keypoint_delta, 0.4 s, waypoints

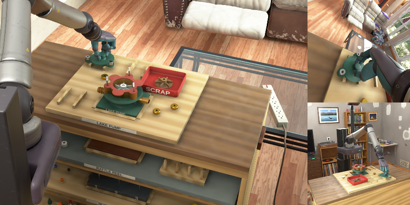R -165 1051 1719, 3 100 6, 53 -6 84, 21, tips 15 27 124, 24 63 126, 6 62 126, -10 40 66, -21 39 59. Camera 1107, 2 60 80, 100 -3 0

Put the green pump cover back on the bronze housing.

R499500500511499515491502483t503525493i498488495m499490495r500500495l501501496
